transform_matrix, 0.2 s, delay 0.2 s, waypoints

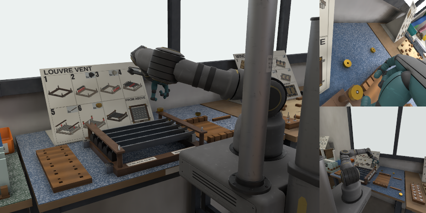R 555 17 124, 0 0 -100, 22 -98 0, 24, tips 13 14 91, 13 65 92, 5 37 62. Base. Camera -466 625 421, 83 -49 -26, -51 -86 -1
matrix: 0.976 0.216 0.001 0.555 0.216 -0.976 -0.003 0.017 0.000 0.003 -1.000 0.124; gripper: 0.024; thumb: 0.013 0.014 0.091; index: 0.013 0.065 0.092; middle: 0.005 0.037 0.062
base: 0.000 0.000 0.000

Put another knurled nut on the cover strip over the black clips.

matrix: 0.976 0.216 0.000 0.555 0.216 -0.976 -0.003 0.017 0.000 0.003 -1.000 0.123; thumb: 0.013 0.013 0.092; index: 0.013 0.066 0.094; middle: 0.005 0.037 0.064
